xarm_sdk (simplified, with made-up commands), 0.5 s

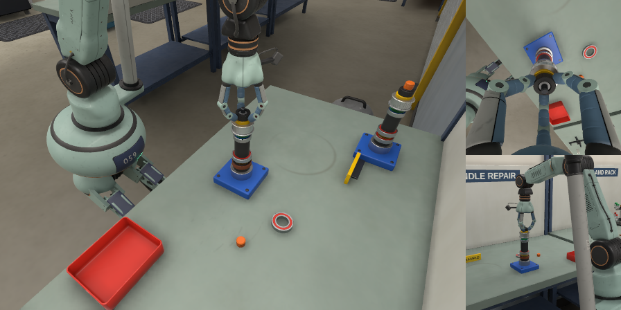R 469 21 232, -1 0 -100, 48 -88 0, 29, tips 0 -22 146, 23 12 146, -16 11 145. Base. Camera 708 -458 597, -35 64 -68, 88 48 0
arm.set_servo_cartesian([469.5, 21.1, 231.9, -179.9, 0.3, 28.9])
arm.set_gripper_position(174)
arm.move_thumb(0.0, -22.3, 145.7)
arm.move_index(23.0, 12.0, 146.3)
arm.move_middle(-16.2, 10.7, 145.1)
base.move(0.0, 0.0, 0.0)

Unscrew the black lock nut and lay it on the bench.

arm.set_servo_cartesian([472.6, 22.8, 232.4, -179.7, -0.2, 92.5])
arm.set_gripper_position(90)
arm.move_thumb(0.0, -12.5, 141.8)
arm.move_index(9.8, -3.1, 138.3)
arm.move_middle(-6.6, 12.2, 141.4)
base.move(0.0, 0.1, 0.0)
